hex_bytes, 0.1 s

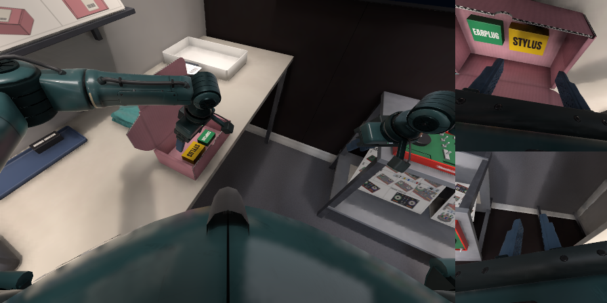R 378 416 342, -1 93 38, -100 -1 0, 28. L -117 422 383, -33 92 19, -51 0 -86, 83. Base. Head 0 52. Camera 531, 0 79 62, 100 0 0

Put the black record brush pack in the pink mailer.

800800800800800800BEA7C38DF77582C8B78B23F1800800800800800
